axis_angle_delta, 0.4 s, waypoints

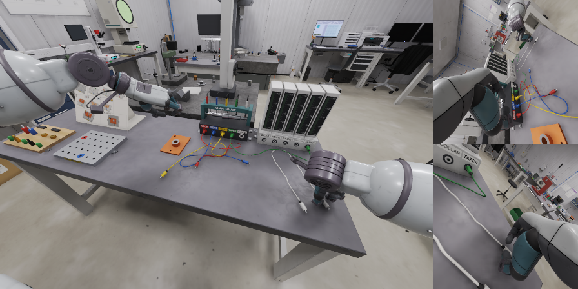R 592 -301 10, -12 -12 -99, 56 -83 3, 9, tips 24 37 133, 26 79 135, 8 54 93. L 659 337 252, 52 -1 -86, -25 96 -16, 9, tips 25 -37 133, 26 -79 135, 9 -55 93. Base. Camera 217 22 534, 73 20 -65, 26 -96 0

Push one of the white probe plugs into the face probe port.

right position: 0.0 0.0 -1.0; rotation: -0.12 -0.98 0.13 0.1; gripper: 0.9; thumb: 0.0 0.0 0.1; index: 0.0 0.0 0.1; middle: 0.0 0.0 0.0
left position: 0.0 0.0 0.0; gripper: 0.9; thumb: 0.1 0.0 0.1; index: 0.0 0.0 0.0; middle: 0.0 0.0 -0.1
base: 0.0 0.0 0.0
